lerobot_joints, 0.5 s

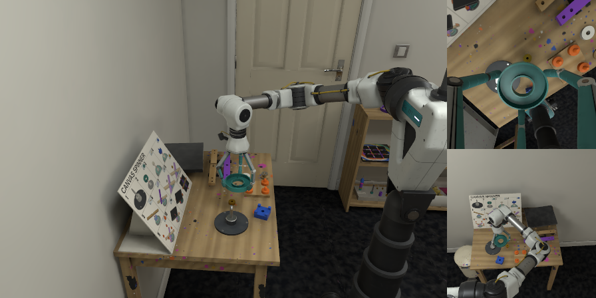R joints 62 43 -62 92 -110 99 20, 534 -188 144, -1 0 -100, -93 -38 1, 96, tips 0 -51 199, 47 28 199, -48 28 199. Torso joints 437. Base. Camera 506 871 900, 7 -86 -50, -100 -7 0
{"j1.pos": 62.3, "j2.pos": 43.2, "j3.pos": -61.9, "j4.pos": 91.7, "j5.pos": -110.3, "j6.pos": 98.6, "j7.pos": 19.8, "grip.pos": 55, "thumb_x.pos": 0.0, "thumb_y.pos": -51.4, "thumb_z.pos": 198.7, "index_x.pos": 47.4, "index_y.pos": 28.0, "index_z.pos": 199.3, "middle_x.pos": -48.5, "middle_y.pos": 28.0, "middle_z.pos": 199.4, "t1.pos": 437.1, "forward.pos": 0.0, "left.pos": 0.0, "turn_left.pos": 0.0}

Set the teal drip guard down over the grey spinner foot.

{"j1.pos": 60.3, "j2.pos": 32.6, "j3.pos": -64.9, "j4.pos": 83.9, "j5.pos": -115.9, "j6.pos": 94.4, "j7.pos": 27.9, "grip.pos": 46, "thumb_x.pos": 0.0, "thumb_y.pos": -38.2, "thumb_z.pos": 197.3, "index_x.pos": 28.8, "index_y.pos": 17.7, "index_z.pos": 197.3, "middle_x.pos": -29.4, "middle_y.pos": 16.4, "middle_z.pos": 197.5, "t1.pos": 437.1, "forward.pos": 0.0, "left.pos": -0.1, "turn_left.pos": 0.0}
